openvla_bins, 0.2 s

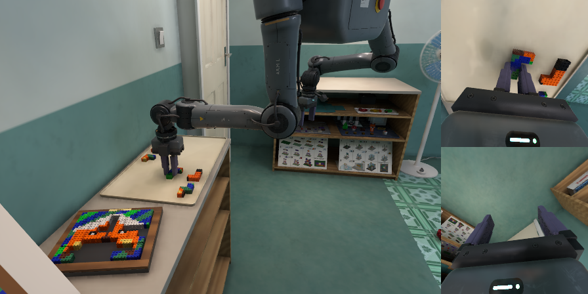R 430 -134 1391, 3 91 41, -72 30 -62, 94. L -171 82 952, 3 91 41, 98 5 -18, 19. Base. Camera 481, -2 -91 -40

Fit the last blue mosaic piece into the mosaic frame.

128 128 128 128 128 128 255 128 117 123 128 128 128 25 128 128 128
